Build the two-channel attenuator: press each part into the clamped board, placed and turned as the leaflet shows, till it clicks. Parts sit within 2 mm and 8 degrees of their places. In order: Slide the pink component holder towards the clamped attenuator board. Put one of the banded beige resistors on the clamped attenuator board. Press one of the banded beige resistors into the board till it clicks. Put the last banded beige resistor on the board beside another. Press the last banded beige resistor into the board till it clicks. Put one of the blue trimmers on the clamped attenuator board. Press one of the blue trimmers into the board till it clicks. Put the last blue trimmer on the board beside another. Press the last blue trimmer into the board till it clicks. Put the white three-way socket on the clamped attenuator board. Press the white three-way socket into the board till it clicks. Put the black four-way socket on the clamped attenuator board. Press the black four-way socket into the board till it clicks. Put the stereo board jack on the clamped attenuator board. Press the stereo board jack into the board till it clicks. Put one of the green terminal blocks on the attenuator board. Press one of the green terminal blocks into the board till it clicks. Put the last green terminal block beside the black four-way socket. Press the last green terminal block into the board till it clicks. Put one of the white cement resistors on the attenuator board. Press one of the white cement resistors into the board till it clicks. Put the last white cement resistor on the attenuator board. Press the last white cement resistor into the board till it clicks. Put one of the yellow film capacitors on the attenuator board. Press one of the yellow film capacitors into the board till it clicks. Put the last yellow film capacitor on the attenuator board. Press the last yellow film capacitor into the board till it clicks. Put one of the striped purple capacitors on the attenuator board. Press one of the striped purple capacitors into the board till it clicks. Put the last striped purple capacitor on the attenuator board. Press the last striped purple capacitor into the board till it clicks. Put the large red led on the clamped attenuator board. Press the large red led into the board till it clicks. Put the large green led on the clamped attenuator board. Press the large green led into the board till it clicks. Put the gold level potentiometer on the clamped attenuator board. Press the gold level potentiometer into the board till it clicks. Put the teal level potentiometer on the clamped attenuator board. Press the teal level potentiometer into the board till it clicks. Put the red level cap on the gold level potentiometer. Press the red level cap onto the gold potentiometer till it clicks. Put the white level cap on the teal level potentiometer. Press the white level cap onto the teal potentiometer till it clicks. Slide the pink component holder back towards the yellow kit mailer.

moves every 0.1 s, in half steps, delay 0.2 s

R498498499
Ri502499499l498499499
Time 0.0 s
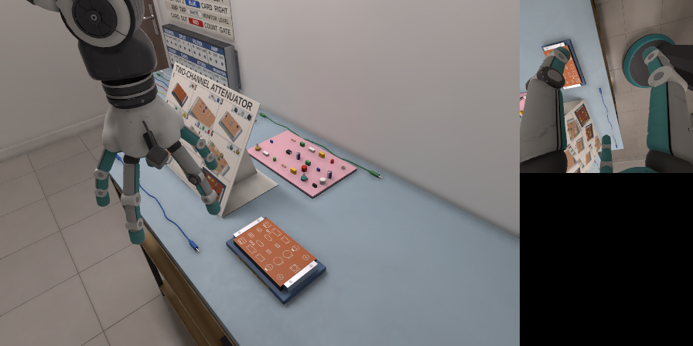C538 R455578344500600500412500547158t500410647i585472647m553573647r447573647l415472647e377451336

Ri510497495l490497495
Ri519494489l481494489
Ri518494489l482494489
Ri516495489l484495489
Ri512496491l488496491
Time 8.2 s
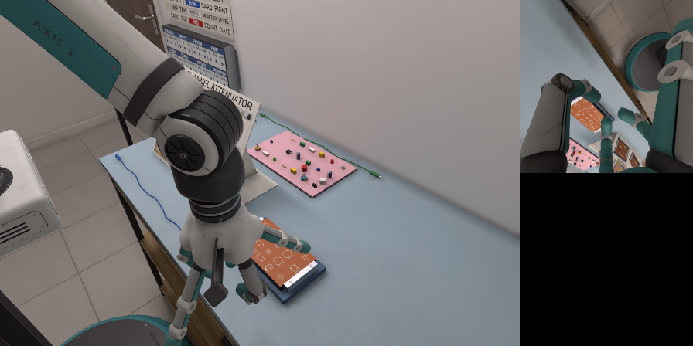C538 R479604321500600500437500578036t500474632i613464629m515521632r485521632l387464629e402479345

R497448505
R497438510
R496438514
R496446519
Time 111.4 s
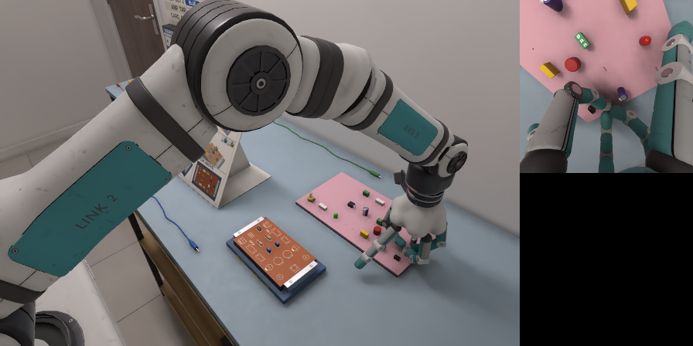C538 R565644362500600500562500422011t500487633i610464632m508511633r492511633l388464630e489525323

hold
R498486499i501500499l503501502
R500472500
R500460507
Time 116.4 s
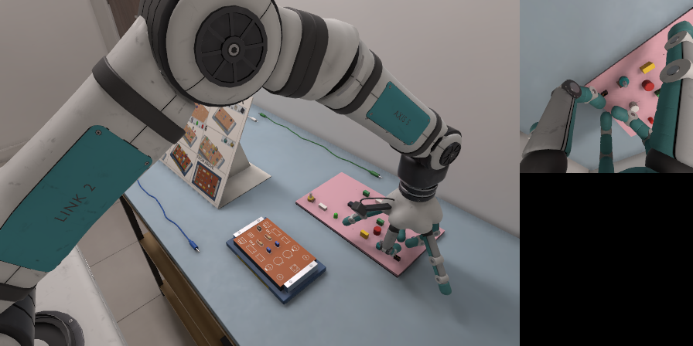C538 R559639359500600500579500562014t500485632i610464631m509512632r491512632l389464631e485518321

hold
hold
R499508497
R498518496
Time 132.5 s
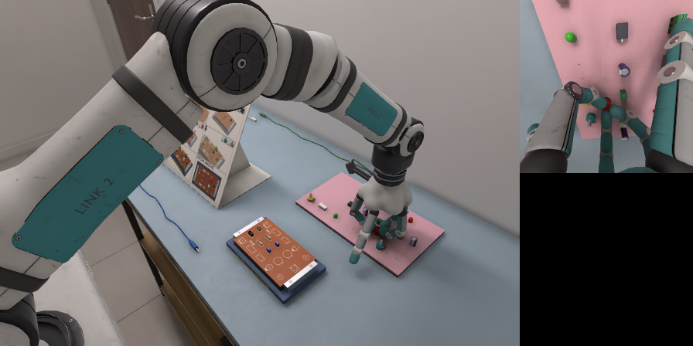C538 R554644378500600500593500463011t500487633i612463630m508511633r492511633l388464630e484524331

hold
hold
R498486499
R497470501
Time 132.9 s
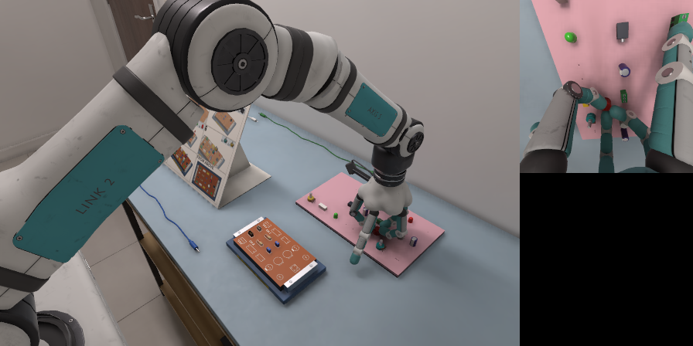C538 R554644378500600500593500463010t500487632i610464632m508510632r492511632l390465632e484524331

R491460507
R486460512
R478472522
R474488529
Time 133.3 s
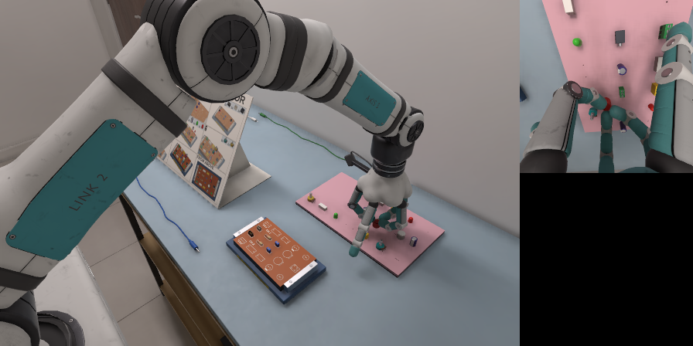C538 R552637380500600500593500463010t500487632i610464632m508510632r492511632l390465632e481520330

R474508529
R480520523
R485532514
R492534505
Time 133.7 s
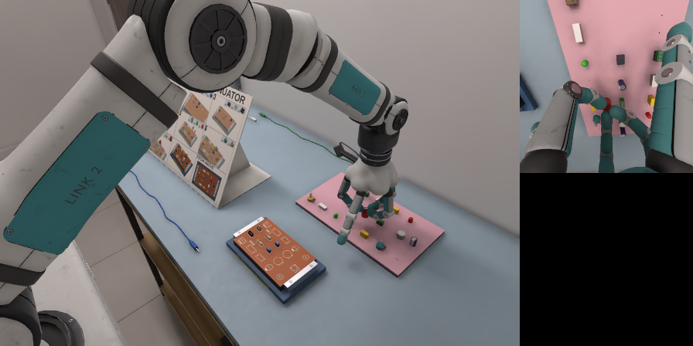C538 R547638386500600500593500463010t500487632i610464632m508510633r492511632l390465632e479520333

R497526501
R498514499
R499504497
hold
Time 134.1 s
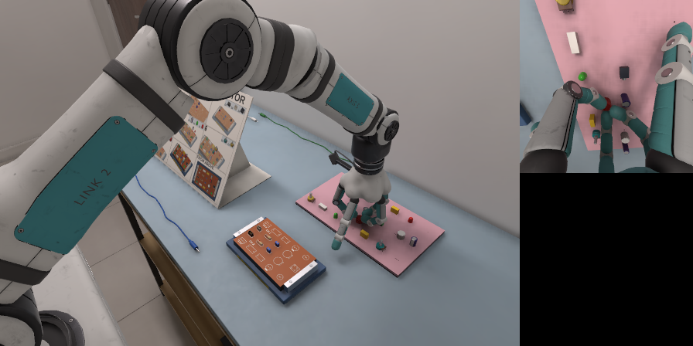C538 R546644387500600500593500463010t500487632i610464632m508510632r492511632l390465632e480523335

hold
Rt500501500r500499500
Rt500501500m500500501r500500501
Rt500499500m500501500r500501500
Rm501501500r499501500
Rt500498500m501502500r499502500
Rt500498500m501502500
Rt500494500m503504500r497504500
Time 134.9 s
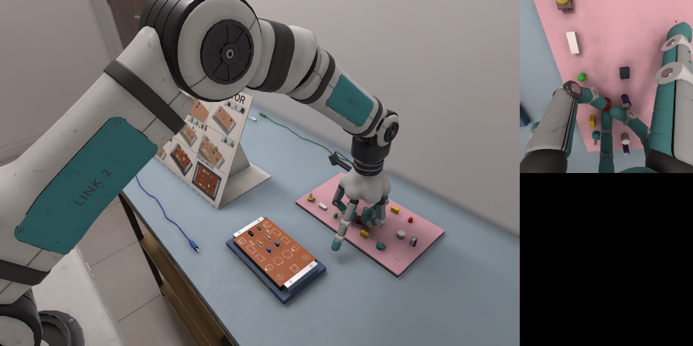C538 R546644387500600500593500463012t500486632i610464632m508511632r492512633l390465632e480523335

Rt500495500i501500499l499500499
Rt500497500i502499498l498499498
Rl497499497
Ri503499497m501501500
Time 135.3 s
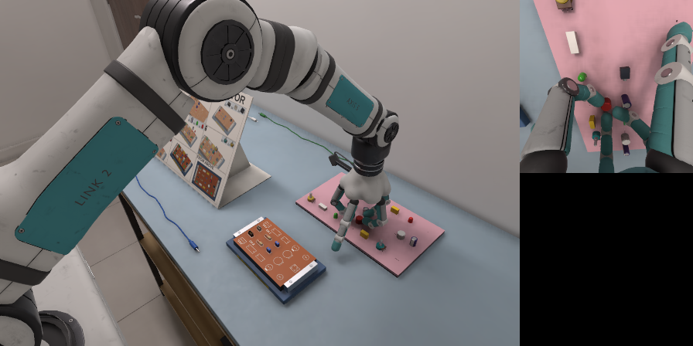C538 R546644387500600500593500463022t500481632i610465632m511515632r489515632l390465632e480523335

hold
hold
R499484497i503499497
R500470500
R498464508
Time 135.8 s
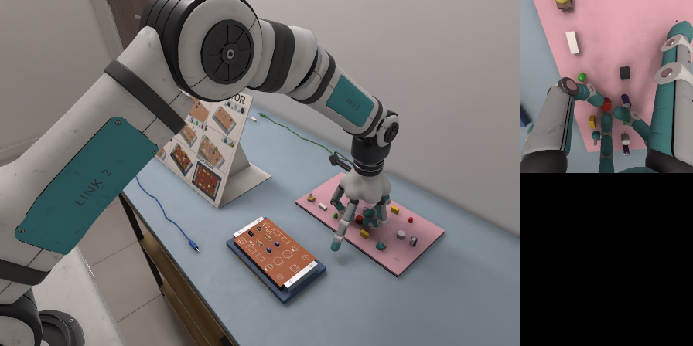C538 R546644387500600500593500463023t500481632i611464631m512516632r489516633l388464630e480523335

R497466517500494500500t500501500i502499498m499499500r500499500
R497476521500474500500i500500499r500499499l501500501
R498486520500454500500i501500499r501499500l500499500
R499494518500444500500i500500499r501499499l501500501
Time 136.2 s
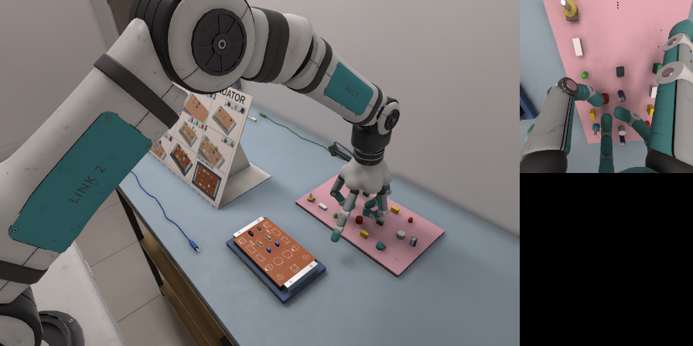C538 R546638389500600500594500465023t500481632i612464630m511516632r489516633l388464629e478521335

R498496515500442500500i504499496r500499500l500500499
R499498513500444500500i504499496
R497498512500444500500i502499498l499500499
R496500514502444501500i502499498
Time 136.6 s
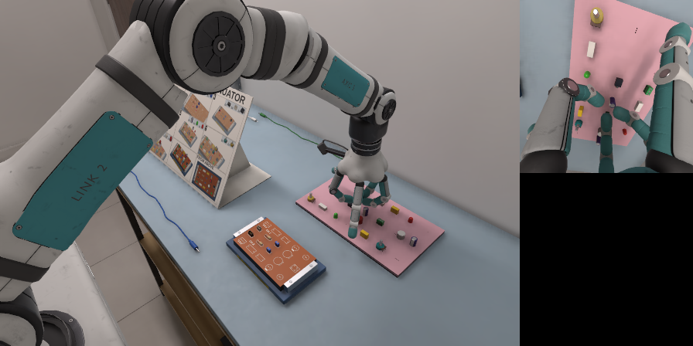C538 R545636394500600500600500509020t500482632i610464632m511515632r489514632l389464630e478522337

R498500515502444501500
R499504518500450500500i504499496
R497508521500460500500i503499497
R497512517500478500500i503499497
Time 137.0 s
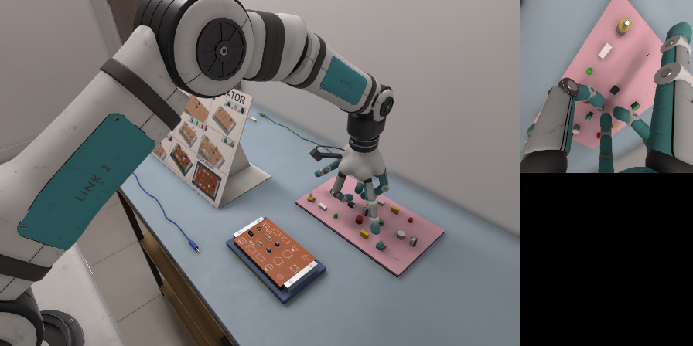C538 R545636398500600500587500550020t500482632i610464632m511515632r489514632l387463629e478525339

R499514509i503499497
R501510503
hold
hold
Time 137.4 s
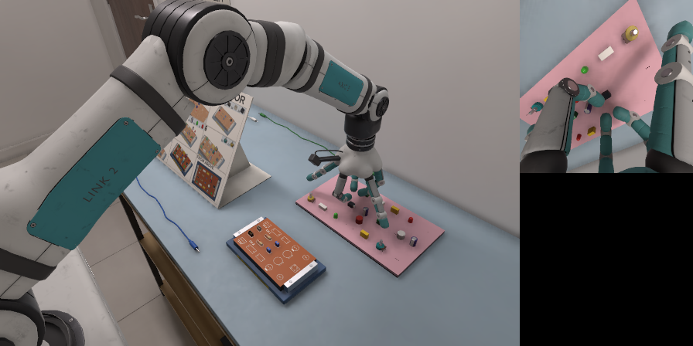C538 R545640401500600500579500562020t500482632i611464631m511515632r489514632l387463629e478528341

hold
R499506497
R499516497
R499522497
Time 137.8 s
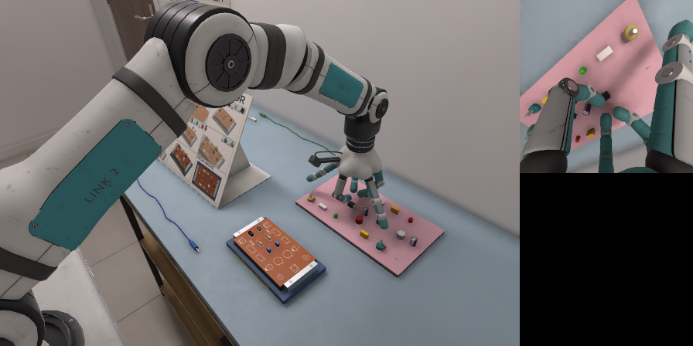C538 R545640401500600500579500561020t500482632i611464631m511515632r489514632l387463629e478528341

R499520497
R499514497
R499508497
hold
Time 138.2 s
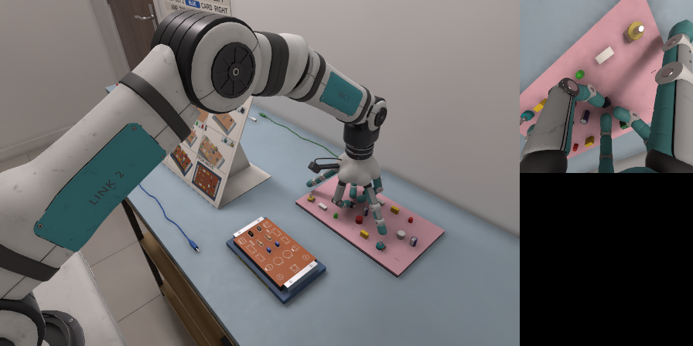C538 R545645401500600500579500561020t500482632i611464631m511515632r489514632l387463629e479531342

R499500497
Rt500501500i501499499m499499500r501499500
Rt500505500m497496500r503497500
hold
Rt500505500i501500499m497496500r503497500
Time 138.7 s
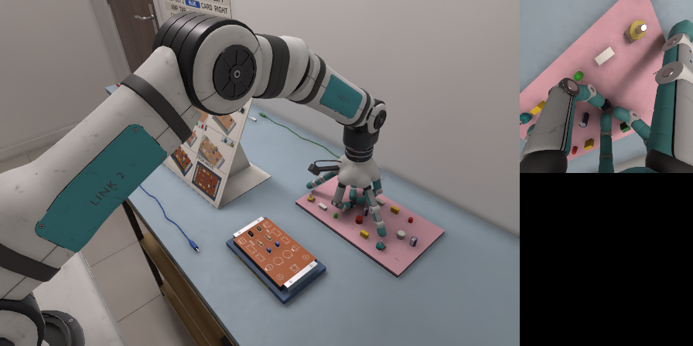C538 R545646401500600500579500561018t500483632i612463630m510514633r490513632l387463629e479531342

Rt500505500m497496500r503496500
Rt500505500m497496500
Rt500501499m500499499r500500499
Ri500500499m499499498r501499498l502501502
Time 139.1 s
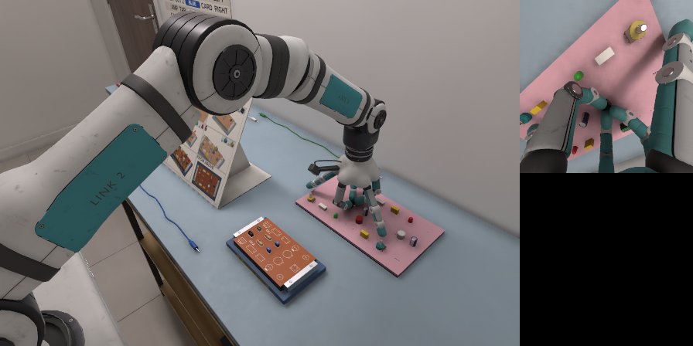C538 R545645401500600500579500561010t500488634i611464631m507510634r492511634l387463629e479531342

Ri499500500l504501504
Rl505501504
Ri501500499
hold
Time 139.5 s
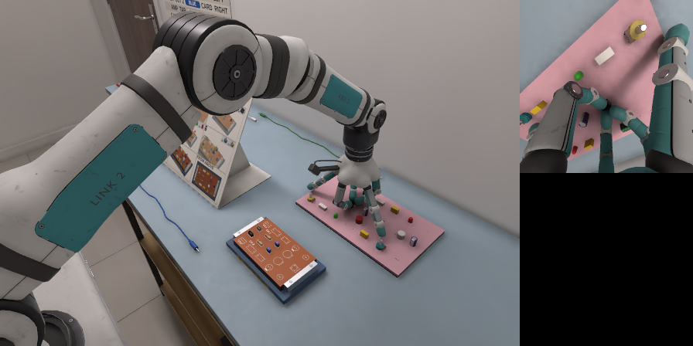C538 R545646401500600500579500561010t500487633i607465634m508511633r492511633l390464632e479531342

Rl501501501
R499496497
R499482497
R498468496
R494460490
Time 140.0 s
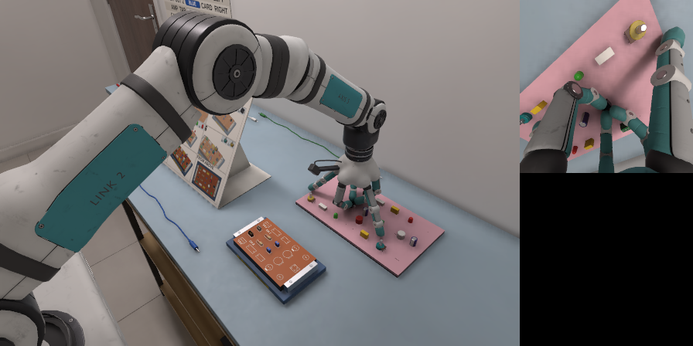C538 R545644401500600500579500561010t500487632i606466635m508511633r492511632l393465634e479530342

R487460483
R480460474
R475468467
R469476458
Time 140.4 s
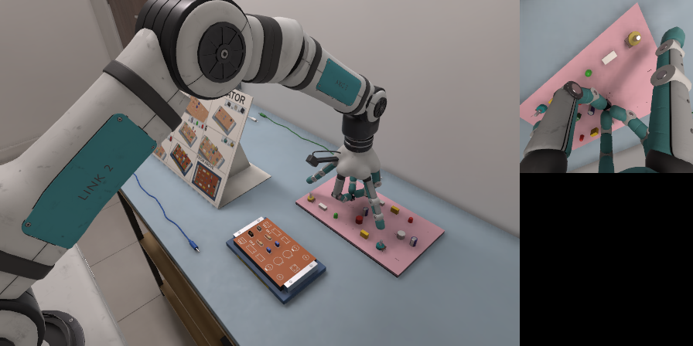C538 R542636398500600500579500561010t500487632i606466635m508511633r492511632l393466634e476522339

R462482450
R456486441
R449490433
R437494421
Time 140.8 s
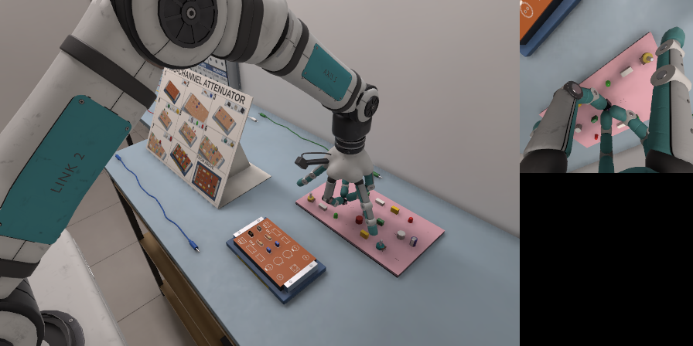C538 R534632388500600500579500561010t500487632i606466635m508511633r492511632l393466634e470511332

R427498411499498502500
R425500407
R427500408
R435504418
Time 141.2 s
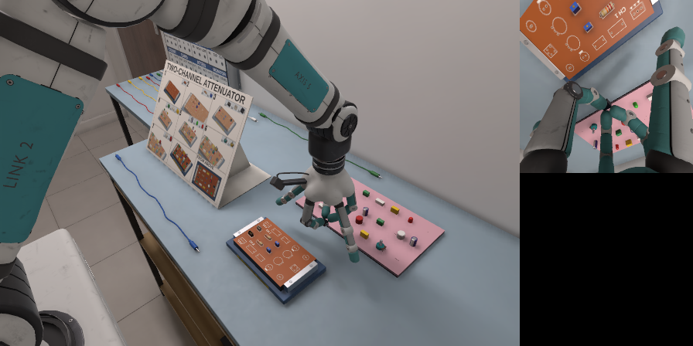C538 R519632369500600500578500562010t500487632i606466635m508511633r492511632l393466634e462499322

R447510432
R462516450
R474520466
R485520482500498500500
